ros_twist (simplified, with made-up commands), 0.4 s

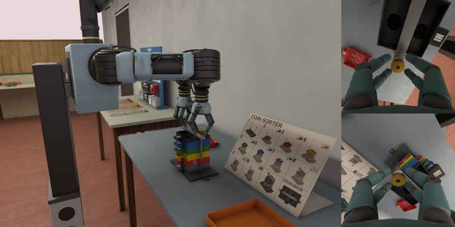R 476 -95 222, 0 0 -100, -71 71 0, 28, tips 19 -22 131, 19 22 131, -19 23 131, -19 -22 131. L 482 65 221, 0 0 -100, -97 -26 0, 28, tips 19 22 131, 19 -22 131, -19 -22 131, -19 22 131. Base. Camera -83 -973 567, 41 88 -25, 90 -43 -2

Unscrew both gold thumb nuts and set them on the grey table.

right_twist: {linear: {x: 0.001, y: 0.001, z: 0.001}, angular: {x: 0.00, y: 0.00, z: -1.87}}
right_gripper: {position: 0.000}
right_thumb: {thumb_x: 0.001, thumb_y: 0.034, thumb_z: -0.007}
right_index: {index_x: 0.000, index_y: -0.042, index_z: -0.013}
right_middle: {middle_x: 0.000, middle_y: -0.044, middle_z: -0.013}
right_ring: {ring_x: 0.000, ring_y: 0.041, ring_z: -0.012}
left_twist: {linear: {x: 0.001, y: -0.001, z: -0.001}, angular: {x: 0.00, y: 0.00, z: -1.87}}
left_gripper: {position: 0.009}
left_thumb: {thumb_x: 0.000, thumb_y: -0.027, thumb_z: -0.005}
left_index: {index_x: 0.000, index_y: 0.035, index_z: -0.007}
left_middle: {middle_x: 0.000, middle_y: 0.035, middle_z: -0.007}
left_ring: {ring_x: 0.000, ring_y: -0.035, ring_z: -0.007}
cmd_vel: {linear: {x: 0.000, y: 0.000}, angular: {z: 0.000}}
